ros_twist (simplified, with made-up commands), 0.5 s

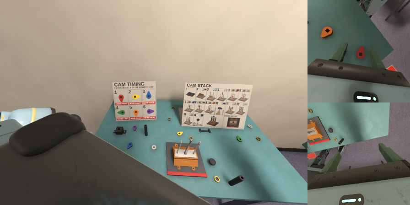R 446 -344 316, 1 1 -100, 42 -91 -1, 109. L 138 427 35, -24 -63 -74, -93 37 -1, 62. Base. Camera 92 39 598, 68 35 -65, 46 -89 0

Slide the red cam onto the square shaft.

right_twist: {linear: {x: 0.000, y: 0.000, z: 0.000}, angular: {x: 0.00, y: 0.00, z: 0.00}}
right_gripper: {position: 0.109}
left_twist: {linear: {x: -0.012, y: 0.014, z: -0.020}, angular: {x: 0.01, y: -0.01, z: 0.00}}
left_gripper: {position: 0.040}
cmd_vel: {linear: {x: 0.000, y: 0.000}, angular: {z: 0.000}}
